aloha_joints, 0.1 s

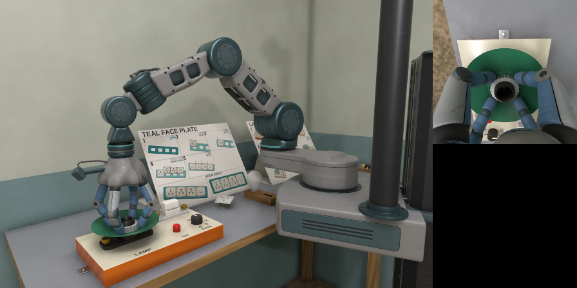R joints 19 -75 42 81 1 57 123, 480 326 87, 1 0 -100, 38 -93 1, 55, tips 0 -37 156, 37 0 157, 0 37 157, -37 0 157. Torso joints 591. Base. Camera -25 831 374, 45 -88 -15, -89 -45 -2
[0.331, -1.303, 0.732, 1.414, 0.013, 0.997, 2.146, 0.34, 0.000, -0.037, 0.156, 0.037, 0.000, 0.157, 0.000, 0.037, 0.157, -0.037, 0.000, 0.157, 0.591, 0.000, 0.000, 0.000]

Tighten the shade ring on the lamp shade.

[0.329, -1.301, 0.724, 1.413, 0.013, 1.005, 2.149, 0.36, 0.000, -0.039, 0.156, 0.039, 0.000, 0.157, 0.000, 0.038, 0.157, -0.038, 0.000, 0.157, 0.591, 0.000, 0.000, 0.000]
